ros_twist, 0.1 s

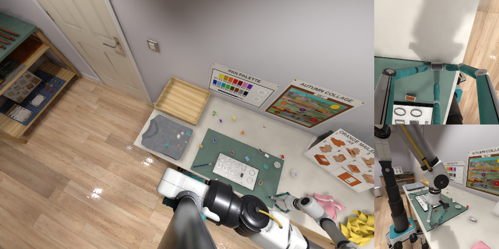R 182 -558 838, -1 14 -99, -91 42 7, 51, tips 0 -32 200, 28 16 199, -28 16 199. Base. Camera 21 9 2040, 33 15 -93, 40 -92 -1

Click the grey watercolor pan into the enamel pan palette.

twist: {linear: {x: 0.005, y: 0.005, z: -0.040}, angular: {x: 0.00, y: 0.00, z: 0.00}}
gripper: {position: 0.045}
thumb: {thumb_x: 0.000, thumb_y: -0.024, thumb_z: 0.010}
index: {index_x: 0.028, index_y: 0.019, index_z: 0.010}
middle: {middle_x: -0.026, middle_y: 0.018, middle_z: 0.010}
cmd_vel: {linear: {x: 0.000, y: 0.000}, angular: {z: 0.00}}
